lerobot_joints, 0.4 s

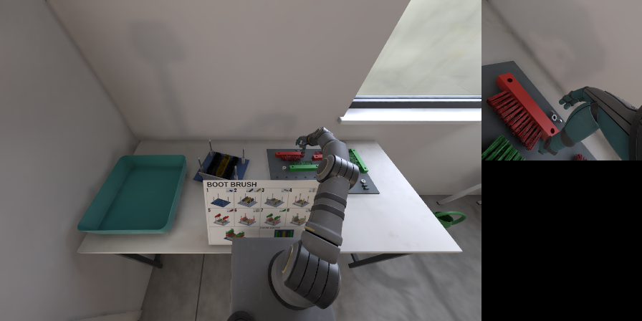R joints 29 67 14 50 11 32 -40, 669 -188 81, 0 0 -100, 100 9 0, 70, tips 12 -2 105, 20 81 106, 5 81 106. Torso joints 581. Base. Head 0 50. Camera 18 158 749, 64 0 -77, 0 -100 0
{"j1.pos": 29.0, "j2.pos": 67.1, "j3.pos": 14.2, "j4.pos": 49.9, "j5.pos": 11.0, "j6.pos": 32.0, "j7.pos": -40.0, "grip.pos": 87, "thumb_x.pos": 12.4, "thumb_y.pos": -2.1, "thumb_z.pos": 104.7, "index_x.pos": 20.3, "index_y.pos": 80.6, "index_z.pos": 105.8, "middle_x.pos": 5.2, "middle_y.pos": 80.8, "middle_z.pos": 105.8, "t1.pos": 581.2, "forward.pos": 0.0, "left.pos": 0.0, "turn_left.pos": 0.0, "pan.pos": 0.0, "tilt.pos": 49.9}

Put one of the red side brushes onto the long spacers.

{"j1.pos": 29.0, "j2.pos": 67.1, "j3.pos": 14.2, "j4.pos": 50.0, "j5.pos": 11.0, "j6.pos": 31.9, "j7.pos": -39.9, "grip.pos": 87, "thumb_x.pos": 12.5, "thumb_y.pos": -2.0, "thumb_z.pos": 104.8, "index_x.pos": 20.3, "index_y.pos": 80.8, "index_z.pos": 105.7, "middle_x.pos": 5.1, "middle_y.pos": 81.1, "middle_z.pos": 105.8, "t1.pos": 581.2, "forward.pos": 0.2, "left.pos": -106.2, "turn_left.pos": -0.3, "pan.pos": -0.1, "tilt.pos": 49.9}
